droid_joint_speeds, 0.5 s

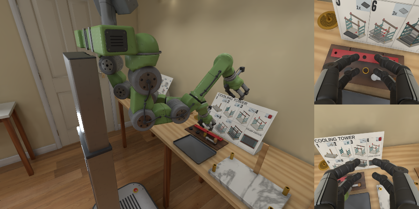R joints 14 -6 82 63 143 121 -136, 620 -309 379, 67 -8 -74, -11 -99 0, 25, tips 19 -21 146, 18 20 146, -18 20 147, -18 -20 147. L joints -43 22 46 23 127 84 -56, 612 -150 95, 55 10 -83, 17 -99 0, 32, tips 18 24 147, 18 -24 146, -18 -23 146, -18 24 147. Torso joints 738. Base. Camera -195 -711 668, 51 76 -41, 83 -55 1

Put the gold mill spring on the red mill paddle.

[0.00, 0.00, 0.00, 0.00, 0.00, 0.00, 0.00, 0.80, 0.000, 0.000, 0.000, 0.000, 0.000, 0.000, 0.000, 0.000, 0.000, 0.000, 0.000, 0.000, -0.01, 0.07, -0.11, -0.03, 0.00, -0.07, 0.07, 0.75, 0.000, 0.000, 0.000, 0.000, 0.000, 0.000, 0.000, 0.000, 0.000, 0.000, 0.000, 0.000, 0.000, 0.000, 0.000, 0.000]
